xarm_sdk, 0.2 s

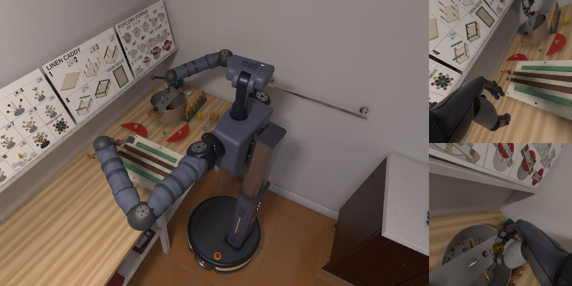R 656 -170 1051, 11 0 -99, 71 -70 8, 20, tips 15 29 124, 24 64 125, 5 65 125, -10 43 56, -22 42 51. L 430 401 1124, 0 0 -100, -87 50 0, 41, tips 16 -19 124, 24 -75 125, 6 -75 125, -10 -41 66, -21 -39 60. Base. Camera -334 761 2090, 36 -56 -75, -79 -60 7
right.set_servo_cartesian([656.5, -169.8, 1050.9, 175.6, -4.4, 45.7])
right.set_gripper_position(178)
right.move_thumb(15.4, 29.2, 124.2)
right.move_index(23.9, 63.6, 125.2)
right.move_middle(5.3, 65.1, 125.0)
right.move_ring(-10.5, 42.6, 55.8)
right.move_little(-22.0, 41.8, 50.8)
left.set_servo_cartesian([430.3, 400.9, 1123.5, -179.9, 0.0, -120.1])
left.set_gripper_position(360)
left.move_thumb(15.6, -19.0, 124.3)
left.move_index(23.5, -74.6, 125.5)
left.move_middle(6.1, -74.6, 124.8)
left.move_ring(-9.7, -40.6, 65.6)
left.move_little(-21.4, -39.3, 59.7)
base.move(0.0, 0.0, 0.0)

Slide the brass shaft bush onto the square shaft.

right.set_servo_cartesian([660.1, -163.4, 1043.8, 175.6, -4.4, 47.7])
right.set_gripper_position(50)
right.move_thumb(17.3, 51.4, 117.0)
right.move_index(21.6, 52.9, 121.1)
right.move_middle(5.2, 53.4, 120.2)
right.move_ring(-10.7, 42.8, 55.6)
right.move_little(-21.6, 41.8, 50.7)
left.set_servo_cartesian([430.2, 400.6, 1123.6, -179.9, 0.0, -120.1])
left.move_thumb(15.8, -19.1, 124.3)
left.move_index(22.8, -75.2, 124.8)
left.move_ring(-9.8, -40.2, 65.0)
left.move_little(-20.8, -39.4, 59.2)
